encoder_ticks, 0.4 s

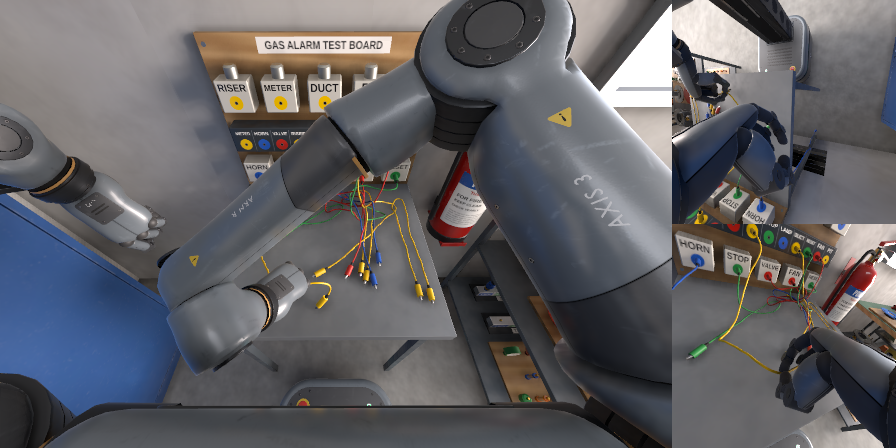R joints 120 11 -95 109 -97 87 -12, 321 114 836, 16 21 -97, 76 -65 -1, 0, tips 19 42 107, 25 55 109, 6 45 64, -14 43 56. L joints 75 127 -77 125 -65 67 55, 408 372 954, 62 30 -72, 44 63 64, 6, tips 17 -30 107, 25 -63 109, 6 -44 75, -13 -40 67. Torso joints 532. Base. Head 0 50. Camera 127 0 1282, 65 0 -76, 0 -100 0
3415,2170,966,3292,943,3039,1909,0,19,42,107,25,55,109,6,45,64,-14,43,56,2907,3496,1174,3470,1310,2816,2678,6,17,-30,107,25,-63,109,6,-44,75,-13,-40,67,532,0,0,2048,2047,2614

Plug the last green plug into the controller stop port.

3385,2081,932,3213,891,2998,1891,0,20,54,101,24,43,101,6,45,64,-13,43,57,2907,3496,1174,3470,1310,2816,2678,7,17,-31,107,25,-63,109,6,-44,76,-13,-40,67,532,0,0,2048,2047,2614
